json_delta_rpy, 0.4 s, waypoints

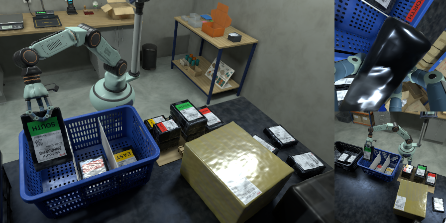R 327 -590 440, 52 -16 -84, 80 -26 54, 36, tips 0 -47 145, 5 15 140, -5 15 140. Base. Camera 1164 -757 1104, -52 58 -63, 70 71 8

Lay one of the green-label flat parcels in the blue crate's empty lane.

{"arm": {"position": {"x": -6.3, "y": -22.4, "z": 0.0}, "rotation": {"roll": -0.7, "pitch": 0.0, "yaw": 0.0}, "grip": 0.15, "thumb": {"thumb_x": 0.0, "thumb_y": 37.4, "thumb_z": -11.9}, "index": {"index_x": -17.0, "index_y": -21.8, "index_z": -17.4}, "middle": {"middle_x": 16.4, "middle_y": -21.8, "middle_z": -17.1}}, "base": {"forward": 0.1, "left": 0.0, "turn_left": 0.0}}
